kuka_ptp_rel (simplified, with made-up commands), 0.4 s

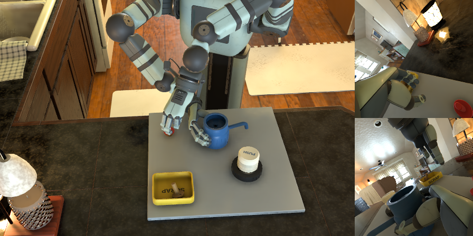R joints 101 6 43 106 -36 54 4, 496 174 968, 22 96 -17, 98 -22 2, 73, tips 13 -3 105, 17 83 105, 3 82 107, -11 82 103. L joints 138 6 42 92 38 -9 -6, 575 65 1026, 4 -9 -100, -100 8 -4, 26, tips 13 -20 104, 20 -59 106, 5 -59 106, -8 -34 56. Torso joints 682. Base. Camera 1273 393 1799, -66 -29 -69, -38 93 -3

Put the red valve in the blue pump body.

R: PTP_REL {A1 -0.15, A2 -0.06, A3 0.11, A4 -0.22, A5 0.23, A6 -0.10, A7 0.10}
R: GRIP(58.1)
L: PTP_REL {A1 4.65, A2 -4.47, A3 5.02, A4 7.87, A5 6.68, A6 -0.76, A7 12.33}
L: GRIP(26.7)
